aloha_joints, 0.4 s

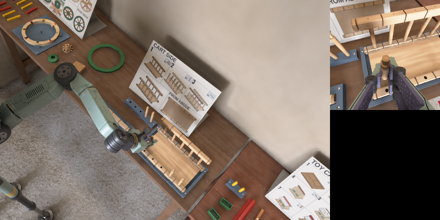R joints 11 106 86 100 118 89 -87, 609 -521 104, 64 -30 -71, -42 -91 0, 10. Torso joints 541. Base. Camera 128 -698 1213, 50 17 -85, 56 -81 17
[0.196, 1.851, 1.498, 1.751, 2.061, 1.550, -1.523, 0.08, 0.541, 0.000, 0.000, 0.000]

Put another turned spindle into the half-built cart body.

[0.451, 1.842, 1.556, 1.495, 2.084, 1.549, -1.506, 0.00, 0.541, 0.000, 0.000, 0.000]
